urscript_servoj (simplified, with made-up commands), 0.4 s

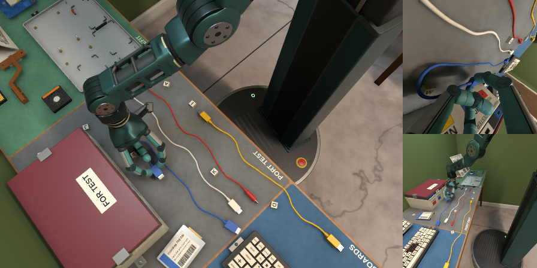R joints 8 26 43 6 -71 -106, 473 55 826, -8 71 -70, -7 70 72, 27, tips 0 30 106, 16 9 152, -16 9 151. Torso joints 823. Base. Camera 444 300 1594, -15 -31 -94, -87 50 -3
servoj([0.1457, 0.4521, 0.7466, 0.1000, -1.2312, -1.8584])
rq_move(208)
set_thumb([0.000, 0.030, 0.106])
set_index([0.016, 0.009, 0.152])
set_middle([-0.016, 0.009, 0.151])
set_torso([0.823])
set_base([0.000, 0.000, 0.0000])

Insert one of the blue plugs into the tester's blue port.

servoj([0.1621, 0.2072, 1.2593, 0.1042, -1.4606, -1.5439])
rq_move(233)
set_index([-0.008, -0.005, 0.136])
set_middle([0.007, -0.004, 0.136])
set_base([0.000, 0.000, 0.0001])
